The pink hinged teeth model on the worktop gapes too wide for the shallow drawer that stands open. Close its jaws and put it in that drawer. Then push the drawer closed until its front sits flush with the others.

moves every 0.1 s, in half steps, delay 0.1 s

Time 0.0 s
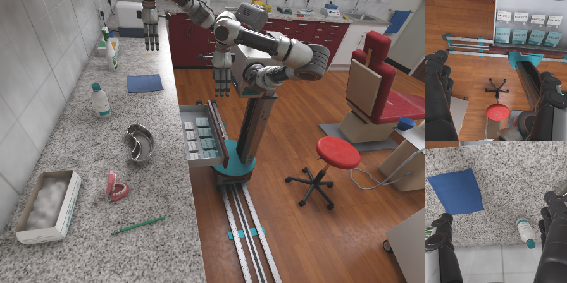C543 R428599529500600500521500402126t500425645i523574647m500574647r477574647e482575587 L511612461500600500479500598126t500576645i523426647m500426647r477426647e589571437

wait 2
Re488506508
Re481512511
Re480514509
Re483516506
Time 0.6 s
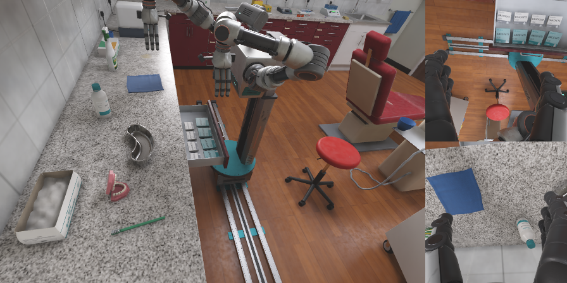C543 R428599529500600500521500402126t500425645i523574647m500574647r477574647e480576588 L511612461500600500479500598126t500576645i523426647m500426647r477426647e589571437

hold
hold
hold
B500501500
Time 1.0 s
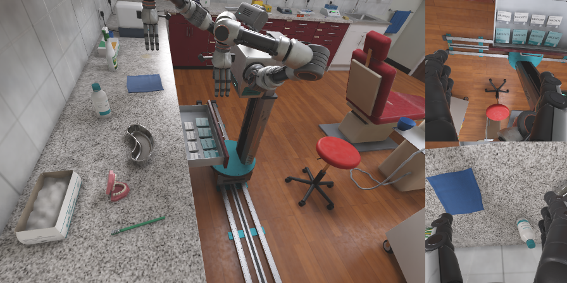C543 R428599529500600500521500402126t500425645i523574647m500574647r477574647e478578589 L511612461500600500479500598126t500576645i523426647m500426647r477426647e589571437

B500504500
B500511500
B500518500
B500525500
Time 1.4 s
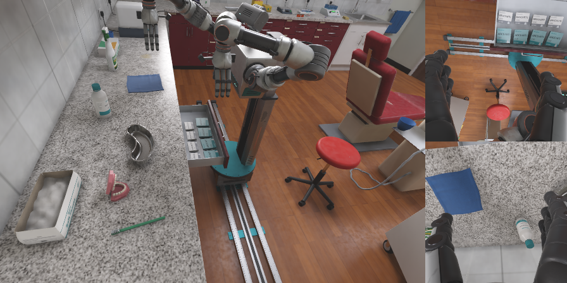C543 R428599527500600499521499402126t500425645i523574647m500574647r477574647e478578587 L512612458500600500479500598126t500576645i523426647m500426647r477426647e590571435

B500532500
B500538500
B500543500
B500548500
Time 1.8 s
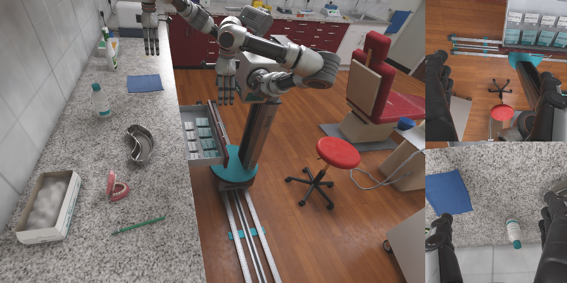C543 R432599512500600500521500402126t500425645i523574647m500574647r477574647e481578574 L515612443500600500479500598126t500576645i523426647m500426647r477426647e593571421

B500553500
B500557500
B501561499
B501564499
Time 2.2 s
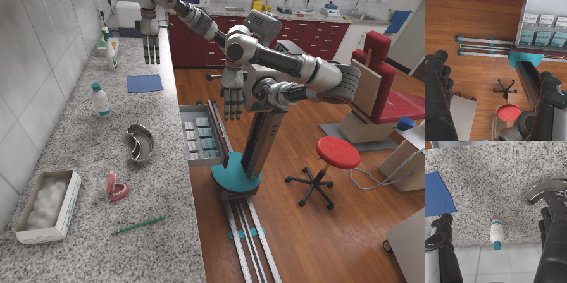C543 R437599488500600500521500402126t500425645i523574647m500574647r477574647e486578551 L520612419500600500479500598126t500576645i523426647m500426647r477426647e597571399

B499567500
B499569500
B501570500
B501571500
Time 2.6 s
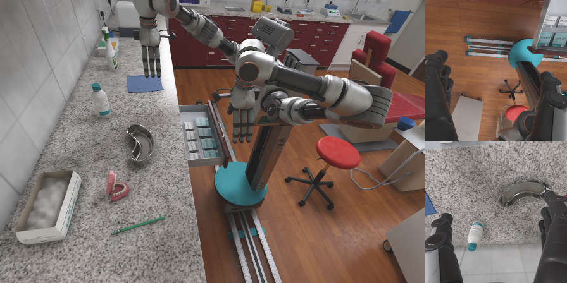C543 R443599459500600500521500402126t500425645i523574647m500574647r477574647e492578522 L526612390500600500480500598126t500576645i523426647m500426647r477426647e603571369

B500571500
B500570500
B500568500
B500566500
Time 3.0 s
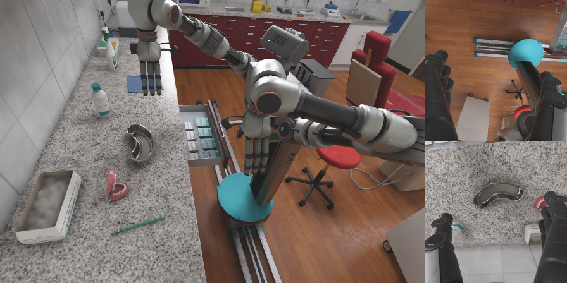C543 R449599428500600500521500402126t500425645i523574647m500574647r477574647e498578491 L532612359500600500480500598126t500576645i523426647m500426647r477426647e609571338

B500564500
B500561499
B500557499
B500552500
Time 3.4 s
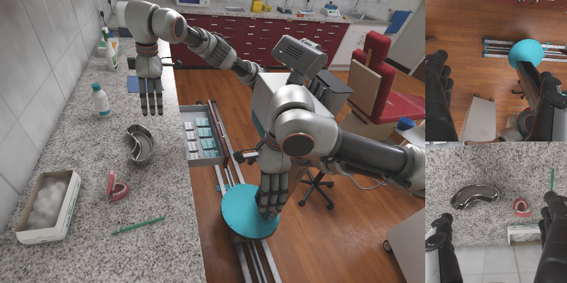C543 R455599400500600500520500402126t500425645i523574647m500574647r477574647e504578463 L538612331500600500480500598126t500576645i523426647m500426647r477426647e615571310

B500547500
B500542500
B500536500
B500530500
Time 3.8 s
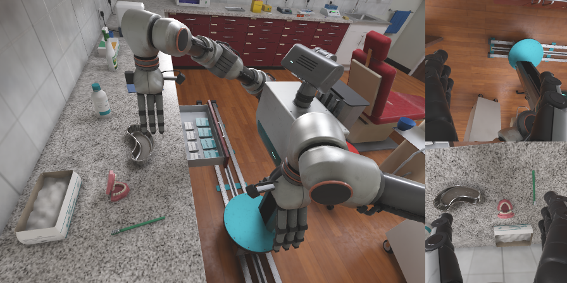C543 R459599380500600500520500402126t500425645i523574647m500574647r477574647e508578442 L542612311500600500480500598126t500576645i523426647m500426647r477426647e619571289

B500524500
B500517500
B500510500
hold
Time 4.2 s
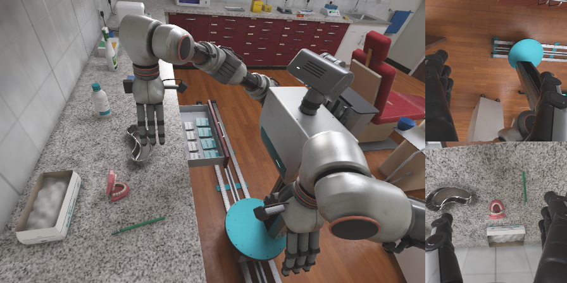C543 R461599371500600500520500402126t500425645i523574647m500574647r477574647e511578431 L544612302500600500480500598126t500576645i523426647m500426647r477426647e622571278

hold
hold
hold
hold
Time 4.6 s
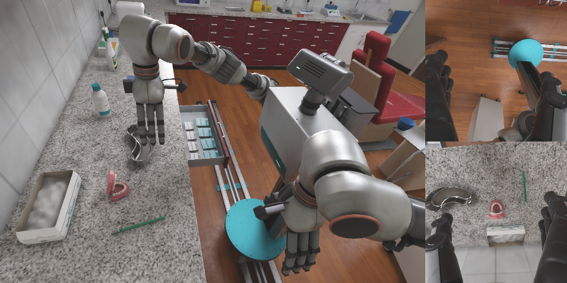C543 R461599371500600500520500402126t500425645i523574647m500574647r477574647e511578430 L544612302500600500480500598126t500576645i523426647m500426647r477426647e622571278

hold
hold
hold
hold
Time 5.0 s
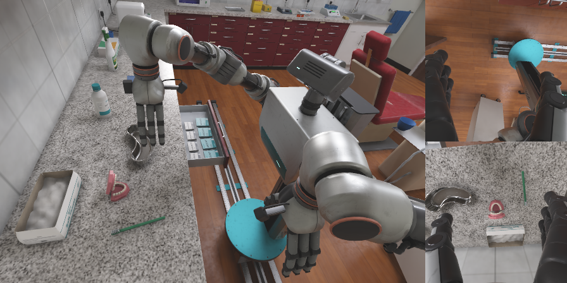C543 R461599371500600500520500402126t500425645i523574647m500574647r477574647e511578430 L544612302500600500480500598126t500576645i523426647m500426647r477426647e622571278

Ri500506498r500506498
Ri500516492r500516492
Ri500516491r500516491
Ri500523485r500523485
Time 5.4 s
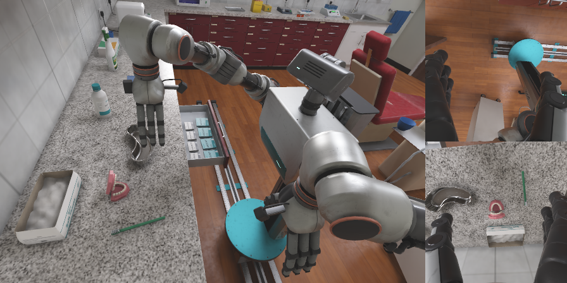C543 R461599371500600500520500402126t500425645i523583643m500574647r477583643e511578430 L544612302500600500480500598126t500576645i523426647m500426647r477426647e622571278

Ri500516489r500516489
Ri500512491r500512491
hold
hold
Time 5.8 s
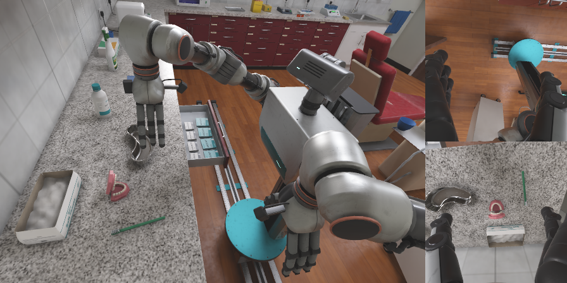C543 R461599371500600500520500402126t500424645i523601630m500574647r477601630e511578430 L544612302500600500480500598126t500576645i523426647m500426647r477426647e622571278

hold
R492510502501500502500
R478534504504500503500
R460560508505500506500e457540522
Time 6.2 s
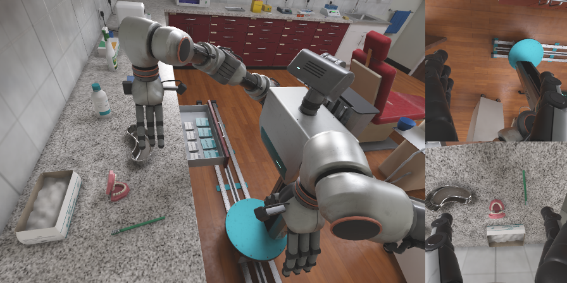C543 R460601371499600501520501402126t500424645i523603629m500574647r477603629e510578431 L544612302500600500480500598126t500576645i523426647m500426647r477426647e622571278

R444584508505498511500e439564535
R438598509501496517500e431578546
R440602508499496521500e435590555
R449596509493496523500e438598556
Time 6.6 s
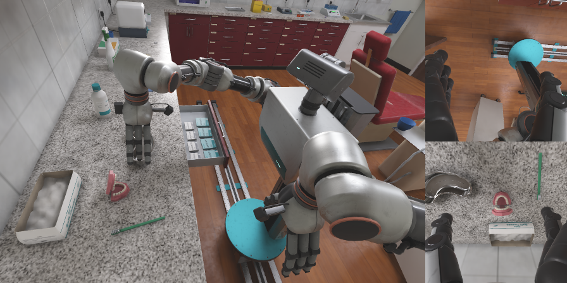C543 R447620373489599503522505403126t500424645i523603629m500574647r477603629e498591438 L544612302500600500480500598126t500576645i523426647m500426647r477426647e622571278

R458584509489498523500e448598558
R468568508488498521500e462588551
R479548508490498516500e476570538
R489528505492500511500e486546526
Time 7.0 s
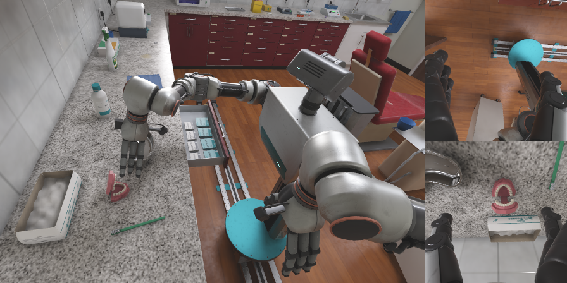C543 R438637375473596495523502403126t500424645i523603629m500574647r477603629e487612449 L544612302500600500480500598126t500576645i523426647m500426647r477426647e622571277

R496512502e494520511
hold
hold
hold
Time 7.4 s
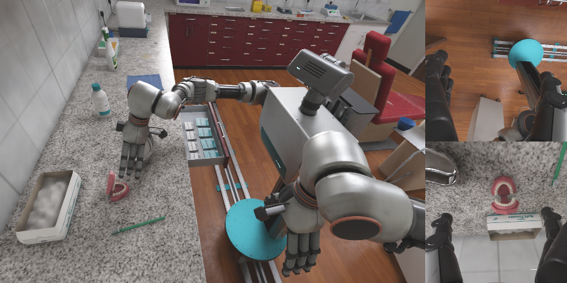C543 R437639375470595493523500403126t500424645i523603629m500574647r477603629e485618452 L544612302500600500480500598126t500576645i523426647m500426647r477426647e622571278

R476506505501500502500t500501500m500499500
R449512509t500507500m500494500
R432518510499498503500t500512500m500488500
R421524511t500511500m500489500
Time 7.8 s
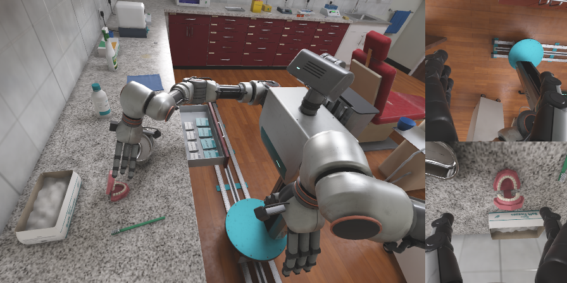C543 R430641377470595493523500403123t500428645i523603629m500570647r477603629e486618451 L544612302500600500480500598126t500576645i523426647m500426647r477426647e622571278

R424530511500500504500t500510499m500491499
R434534511498500505500t500506502i500498502m500488502r500498502
R456542505t500496500i500499500m500499500r500499500
R478548501t500499500m500500499
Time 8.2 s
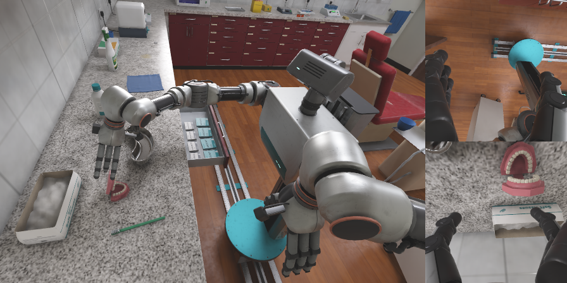C543 R414648379468594492523500403100t500439646i523602629m500556648r477602630e487618446 L544612302500600500480500598126t500576645i523426647m500426647r477426647e622571278

R505542502t500501499i500500499m500503499r500500499
R525530506501500502500t500504499m500501499
R534524511t500513501i500503498m500481501r500503498
R535522508t500523501i500499500m500464498r500499500
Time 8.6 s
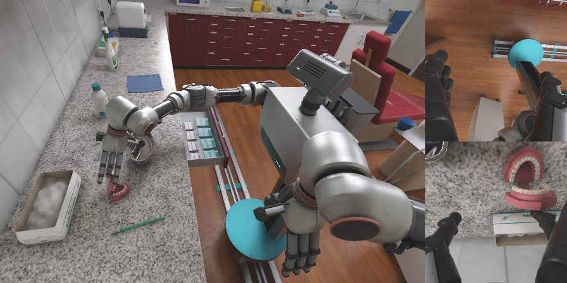C543 R417656380467594492523500403101t500439645i523598633m500558647r477598633e486625449 L544612302500600500480500598126t500576645i523426647m500426647r477426647e622571278

R529522506t500500499i500504496m500503500r500504496e493518532
R522524505m500517499e494514525
R518524505m500526499
R514522502t500494499m500515498
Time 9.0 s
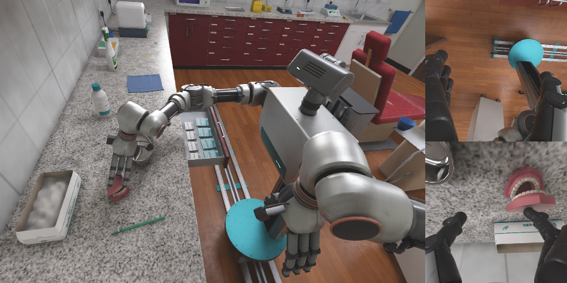C543 R423662381466594492523500403091t500444646i523601630m500553648r477601630e484629457 L544612302500600500480500598126t500576645i523426647m500426647r477426647e622571278

R508518503m500503499
R505516502
R502512499m500497500
R502508499
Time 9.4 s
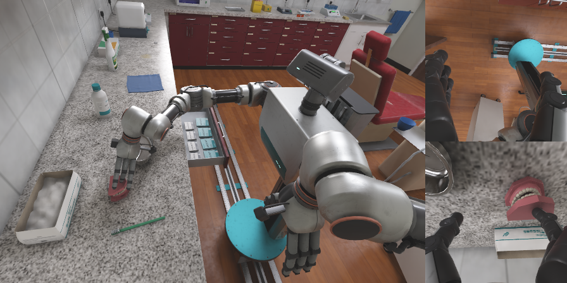C543 R424665382467594492523500403101t500441645i523602629m500560646r477602629e483633459 L544612302500600500480500598126t500576645i523426647m500426647r477426647e622571278

R502506499
R501506502
R501506502
R502506499
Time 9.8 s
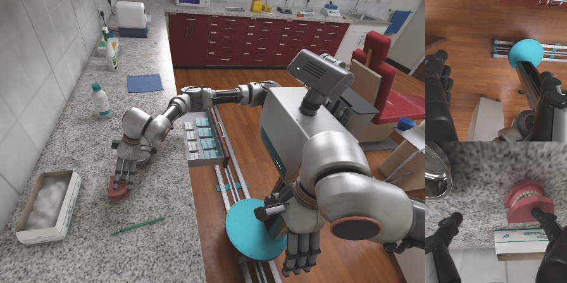C543 R425667382467594492523500403100t500441645i523602629m500559646r477602629e483634459 L544612302500600500480500598126t500576645i523426647m500426647r477426647e622571278

R502506499
hold
R500504500
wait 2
R499490489501500502500m500499501
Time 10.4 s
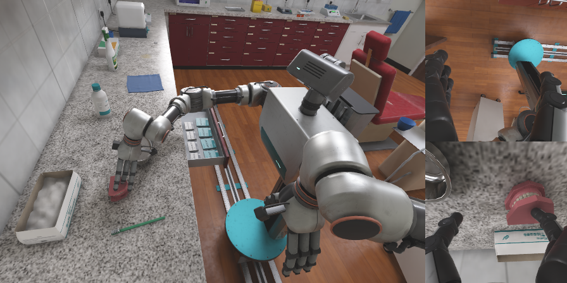C543 R425667382467594492523500403100t500440645i523602629m500559646r477602629e483634460 L544612302500600500480500598126t500576645i523426647m500426647r477426647e622571278

R498478477
R496482453499500507500
R494496435498500510500
R491514438499500507500
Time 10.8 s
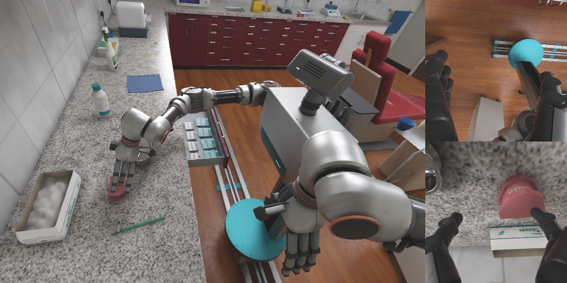C543 R424665376465593491523500403100t500440645i523602629m500558647r477602629e484632454 L544612302500600500480500598126t500576645i523426647m500426647r477426647e622571278

R491528453499500507500
R490540474
R489546492
R491546500
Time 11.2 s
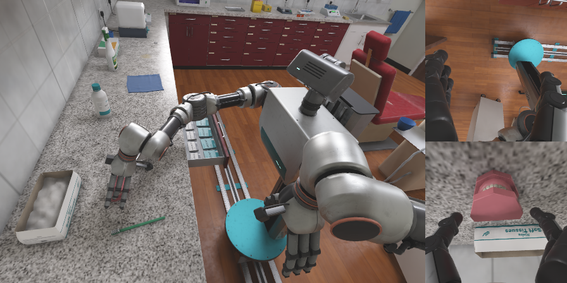C543 R422670366461592491523500403099t500440645i523602629m500558647r477602629e488634444 L544612302500600500480500598126t500576645i523426647m500426647r477426647e622571278

R493542499
R496532497
R500522500
R501510502
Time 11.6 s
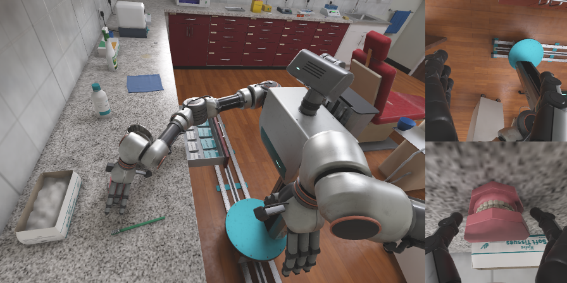C543 R421679365460591491523500403099t500440645i523602629m500558647r477602629e489638443 L544612302500600500480500598126t500576645i523426647m500426647r477426647e622571278

hold
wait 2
Rt500505500m500495500
Rt500511500m500490500
Rt500512500m500489500
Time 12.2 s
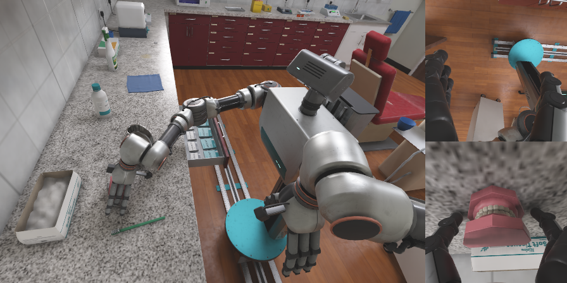C543 R421680365460591490523500403099t500441645i523602629m500558647r477602629e488639443 L544612302500600500480500598126t500576645i523426647m500426647r477426647e622571278

Rm500488500
Rt500507500m500488500
Rt500506500m500489500
Rt500495500m500498500
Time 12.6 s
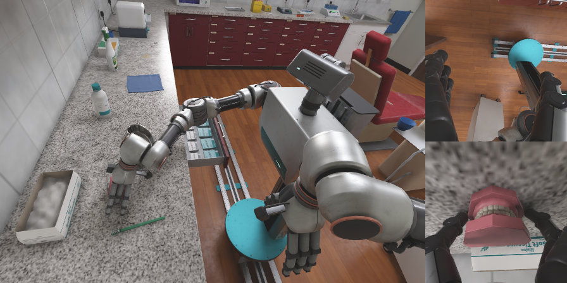C543 R421680365460591491523500403081t500449645i523602629m500548646r477602629e488639443 L544612302500600500480500598126t500576645i523426647m500426647r477426647e622571278

Rt500510500i500498502m500478498r500498502
Rt500525498i500496504m500458490r500496504
Rt500538494i500494505m500445481r500494505
Ri500494505m500448482r500494505
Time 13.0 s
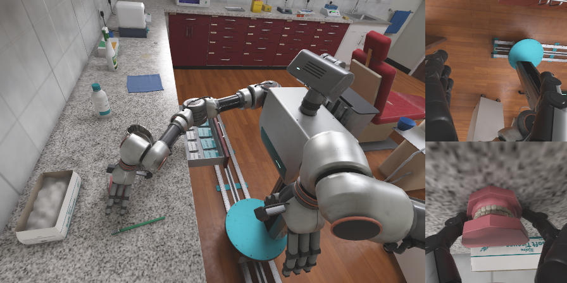C543 R421680365460591490523500403076t500449645i523600631m500544646r477600631e488639443 L544612302500600500480500598126t500576645i523426647m500426647r477426647e622571278

Rt500542491i500494505m500444479r500494505
Ri500494505r500494505
Ri500493505r500493505
Rt500540491
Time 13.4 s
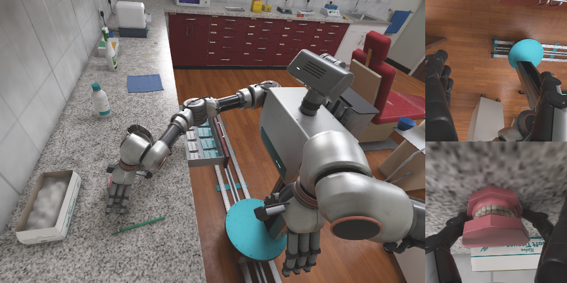C543 R421680365460591490523500403075t500451645i523594637m500544646r477594637e488639443 L544612302500600500480500598126t500576645i523426647m500426647r477426647e622571278

R503490501
R510468502i500496503m500443478r500496502e495478509
R519442511i500495503r500495503
R529424524
